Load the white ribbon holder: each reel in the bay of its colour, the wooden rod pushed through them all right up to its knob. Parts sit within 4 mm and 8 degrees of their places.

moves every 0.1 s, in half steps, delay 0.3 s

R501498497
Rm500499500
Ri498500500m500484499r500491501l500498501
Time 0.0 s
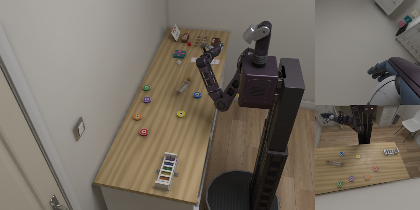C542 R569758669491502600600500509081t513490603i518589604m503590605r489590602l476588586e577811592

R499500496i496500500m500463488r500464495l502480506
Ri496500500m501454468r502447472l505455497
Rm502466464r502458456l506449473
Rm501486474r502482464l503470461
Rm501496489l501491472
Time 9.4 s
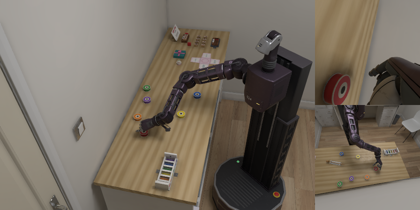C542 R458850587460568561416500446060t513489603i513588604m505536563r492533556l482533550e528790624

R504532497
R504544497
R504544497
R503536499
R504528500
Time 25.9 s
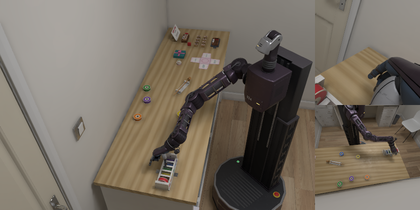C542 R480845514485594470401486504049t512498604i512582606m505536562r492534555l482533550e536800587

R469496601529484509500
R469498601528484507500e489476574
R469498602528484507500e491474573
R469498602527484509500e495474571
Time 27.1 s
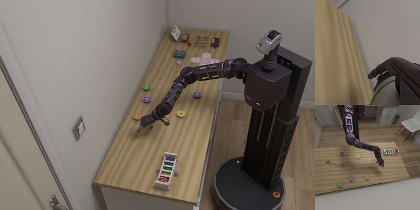C542 R459845580471593521411482458049t512498604i512582606m505536562r492534555l482533550e530789632

R470512599531482508500
R472514595531482508500
R476516586531482510500
R481520573529484509500
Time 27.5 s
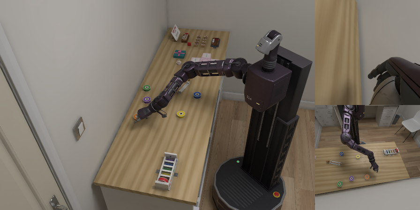C542 R452847602461585536419487443049t512498604i512582606m505536562r492534555l482533550e533786642

R487522549525486508500
R493520528520488505500
R498514513513492504500
R501506503
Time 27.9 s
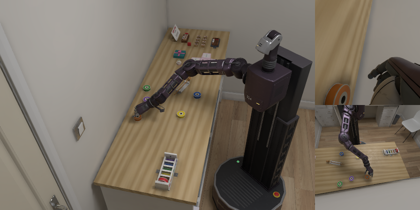C542 R447851620451573547427496432049t512498604i512582606m505536562r492534555l482533550e535785646

R503500499502500501500
R503498499
hold
R503510499
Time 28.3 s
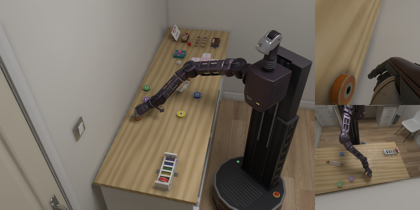C542 R446853622447568551430500428049t512498604i512582606m505536562r492534555l482533550e535787645

R504530497
R503542495
R502542496
R503530499500502500500
R503514499
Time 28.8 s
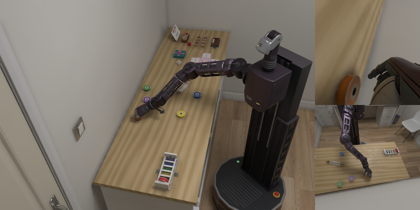C542 R446857622448568551430500428049t512498604i512582606m505536562r492534555l482533550e535789644

hold
R503498499
hold
Rt500512500i500489500
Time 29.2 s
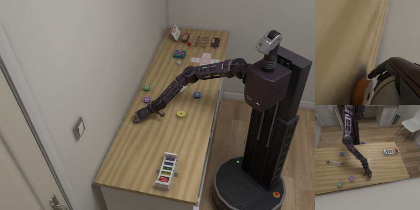C542 R446863622448568551430500429049t512498604i512582606m505536562r492534555l482533550e535794640

hold
Rt500510500i500491499
Rt500503500i500498500
hold
Rt501508500i501492500m500500498r500500498l501500498
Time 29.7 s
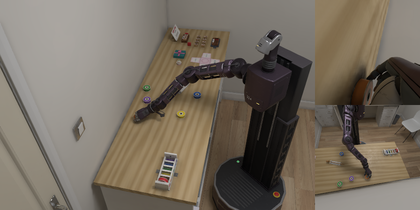C542 R446863622448568551430500429035t512507605i512572606m505536562r492534555l482533550e535794640

Rt501514499i501485499m500500497
Rr500500497
R501486498t501516498i501485498m500500497l501500498
R501466498i502484498r500500498
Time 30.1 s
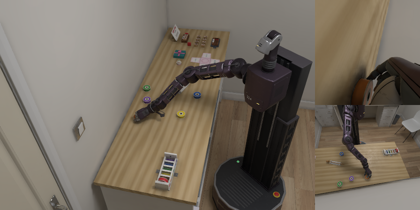C542 R446863622448568551430500429033t513508605i513571606m505536561r492534554l482533549e535794640

R505452489492504498500m500500497r500500498l500500498
R512450475482512496500r500500498l500500498
R519452451475516492500
R525458430471520491500m500500498r500500498l500500498
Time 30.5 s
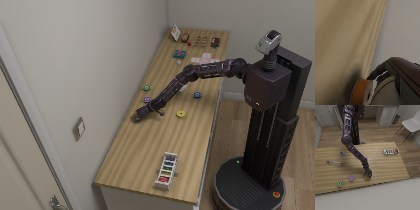C542 R446859622448569551430500429032t513509605i513570605m505536558r492534552l483533547e535792642

R530464415469520492500e490484489
R534468406469520492500
R536470402469518490500m500501498r500501499l500501499
R537474400471518491500
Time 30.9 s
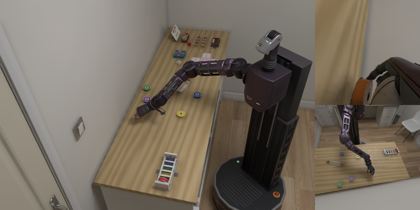C542 R450850610458580543421491439032t513509605i513570605m505536555r492534549l482533544e534787644

R538476398470518492500
R537480400472518493500
R537482400473518491500r499501499l500501500
R538484398473518491500
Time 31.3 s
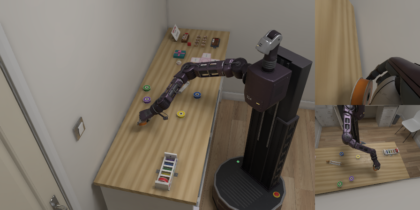C542 R458845590468590529413484453033t513509605i513570605m505537553r492535548l482534543e532786639

R538486398472518493500e489510444
R539486401474516494500
R539488401473516491500
R540490399473516491500
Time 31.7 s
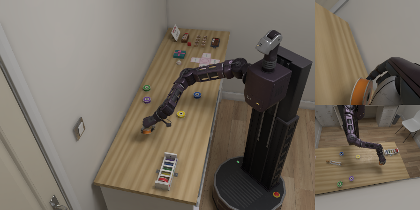C542 R465841568476596514407482469033t513509605i513570605m505537553r491535547l482535543e530789630

R540492397472518493500
R540492399472518493500
R540494399472518493500e510516425
R539498401472518493500e513512426
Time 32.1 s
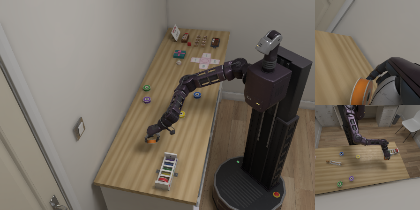C542 R473839547482598497403482484033t513509605i513570605m505537553r491535547l482535543e528792617

R540500399470518492500
R539502401469520492500
R537506405469520492500
R535512413469520492500
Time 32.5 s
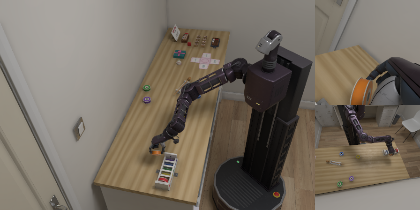C542 R480839525486597479401486500033t513509605i513570605m505537553r491535547l482535543e530796601

R531518431470518492500
R521522452472516493500
R513526473480512495500
R508532488490508497500
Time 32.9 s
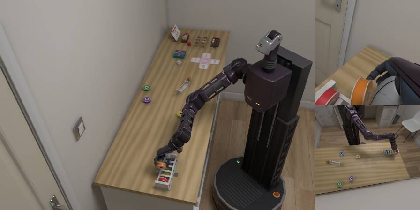C542 R487841505488591460402494517033t513509605i513570605m505537553r491535547l482535543e536800585

R504528495496502500500
R502516501
hold
Rt502516498i500485498r500501499
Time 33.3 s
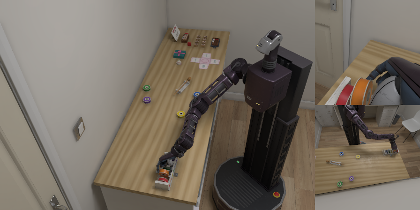C542 R489847500487586451403500525033t513509605i513570605m505537553r491535547l482535543e541803579

hold
R501502498503502499500
R502508496508502497500
R502510496510502498500
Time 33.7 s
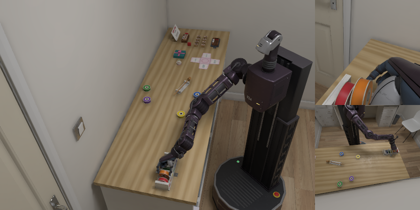C542 R489848500487586450403500524033t513509605i512571605m505537553r491536547l482535543e542805580

R502510496507500499500
R502508496502500501500
R502506496495500502500
R503508499485500504500t500515498i502484499e496510518
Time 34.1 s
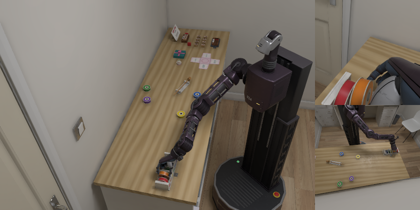C542 R489850499488588454403500526032t514509605i512571605m505537553r491536547l482535543e543803577

R505512504478500505500
R506516512475500506500
R505518513475500506500
R504514511480500506500
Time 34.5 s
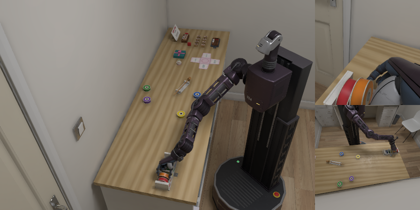C542 R489852499486585449403500526033t514509605i512571605m505537553r491536547l482535543e543804577

R505506504
hold
hold
Rt499516498
